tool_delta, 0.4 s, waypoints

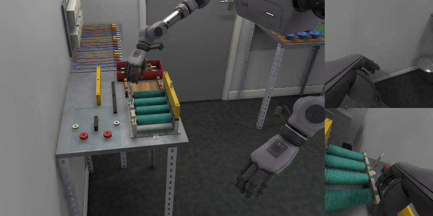R -98 711 1236, -4 99 -13, -46 -13 -88, 41, tips 15 19 124, 23 75 125, 5 74 126, -13 75 122, -34 75 110. L 269 601 529, 0 100 0, 88 0 47, 96, tips 15 12 123, 26 -105 124, 5 -106 125, -16 -106 122, -40 -102 103. Base. Camera 836, 1 58 81, 100 -2 0

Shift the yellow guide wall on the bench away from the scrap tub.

R433509529498506557501t500500500i500500500m500500500r500500500l500500500 L500500500 B500500500
